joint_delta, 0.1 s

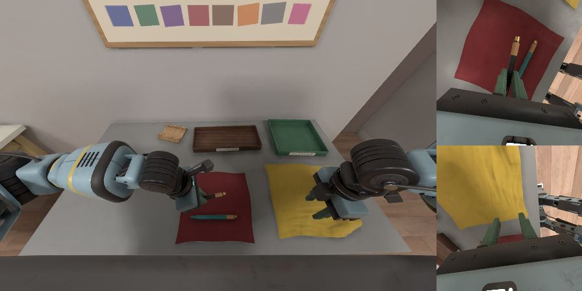R joints 127 71 -113 141 -95 77 -20, 324 -272 126, -1 6 -100, -100 1 1, 40. L joints 95 37 -89 129 64 -72 15, 366 51 84, 10 -34 -93, -97 -23 -2, 12. Torso joints 423. Base. Head 0 49. Camera 183 0 548, 66 0 -75, 0 -100 0

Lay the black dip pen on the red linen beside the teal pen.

R500499500500500500500500 L483458459522467511488496 B500500500 E500500
